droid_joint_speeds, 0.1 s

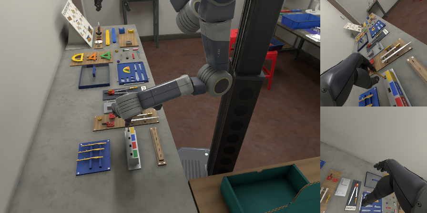R joints -77 65 53 116 -64 -98 -19, 427 -43 469, 0 0 -100, 100 0 0, 96, tips 15 -12 123, 21 106 124, 4 106 125, -13 107 122, -28 104 102. L joints 18 -3 9 86 47 -87 -106, 364 198 101, 15 -11 -98, -30 94 -15, 4, tips 15 -33 124, 16 -61 126, 6 -43 74, -10 -41 66, -22 -39 59. Torso joints 766. Base. Camera 187 850 700, 5 -78 -62, -100 -7 0

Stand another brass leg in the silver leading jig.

[0.00, 0.00, 0.00, 0.00, 0.00, 0.00, 0.00, 0.00, 0.000, 0.000, 0.000, 0.000, 0.000, 0.000, 0.000, 0.000, 0.000, 0.000, 0.000, 0.000, 0.000, 0.000, 0.000, 0.01, 0.09, -0.01, 0.09, -0.03, 0.15, 0.50, 0.96, 0.000, 0.000, 0.000, 0.000, 0.000, 0.000, 0.000, 0.000, 0.000, 0.000, 0.000, 0.000, 0.000, 0.000, 0.000, 0.000, 0.000, 0.000, 0.00]
